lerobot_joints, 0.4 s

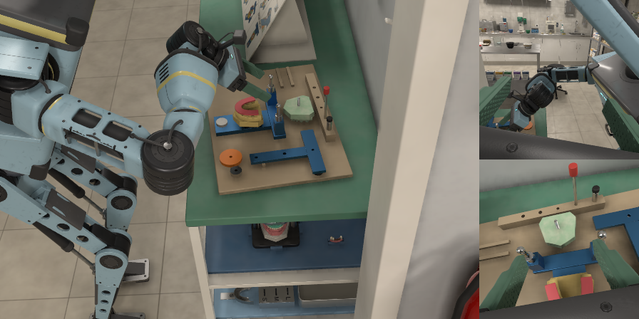R joints 101 31 -76 123 35 -93 -104, 540 -80 126, 74 9 -67, 12 -99 0, 78. L joints 87 38 -1 111 -47 82 -26, 371 193 449, -14 -99 -7, -97 15 -18, 110. Torso joints 407. Camera 514 -1193 990, -3 71 -70, 100 -3 -6
{"right_j1.pos": 101.4, "right_j2.pos": 31.1, "right_j3.pos": -76.3, "right_j4.pos": 122.9, "right_j5.pos": 34.7, "right_j6.pos": -92.5, "right_j7.pos": -103.7, "right_grip.pos": 71, "left_j1.pos": 86.9, "left_j2.pos": 37.6, "left_j3.pos": -1.3, "left_j4.pos": 111.1, "left_j5.pos": -47.5, "left_j6.pos": 82.2, "left_j7.pos": -25.6, "left_grip.pos": 100, "t1.pos": 407.3}

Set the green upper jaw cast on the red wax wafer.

{"right_j1.pos": 105.0, "right_j2.pos": 23.3, "right_j3.pos": -73.2, "right_j4.pos": 97.4, "right_j5.pos": 49.4, "right_j6.pos": -87.7, "right_j7.pos": -117.4, "right_grip.pos": 82, "left_j1.pos": 86.9, "left_j2.pos": 37.6, "left_j3.pos": -1.3, "left_j4.pos": 111.1, "left_j5.pos": -47.5, "left_j6.pos": 82.2, "left_j7.pos": -25.5, "left_grip.pos": 100, "t1.pos": 407.2}
